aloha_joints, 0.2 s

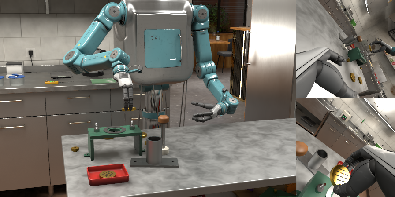R joints 16 43 -24 111 12 -67 51, 497 -321 192, 20 0 -98, 95 -25 20, 47, tips 14 15 124, 21 77 125, 4 75 125. L joints 3 8 -4 63 101 -77 -6, 326 69 97, -37 -92 13, -87 39 31, 96, tips 15 12 123, 21 -106 124, 4 -106 125. Torso joints 514. Base. Camera 1804 -780 556, -90 37 -23, 38 92 1
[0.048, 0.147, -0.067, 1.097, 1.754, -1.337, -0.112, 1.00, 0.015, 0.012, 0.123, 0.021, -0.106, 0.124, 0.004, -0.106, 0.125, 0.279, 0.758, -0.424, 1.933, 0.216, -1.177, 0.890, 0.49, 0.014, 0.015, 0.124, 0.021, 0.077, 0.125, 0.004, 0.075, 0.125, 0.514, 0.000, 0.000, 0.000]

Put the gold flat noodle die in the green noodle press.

[0.048, 0.147, -0.066, 1.096, 1.755, -1.338, -0.112, 1.00, 0.015, 0.012, 0.123, 0.021, -0.106, 0.124, 0.004, -0.106, 0.125, 0.278, 0.818, -0.417, 1.802, 0.376, -1.113, 0.789, 0.34, 0.015, 0.034, 0.121, 0.020, 0.065, 0.123, 0.004, 0.069, 0.124, 0.514, 0.000, 0.000, 0.000]
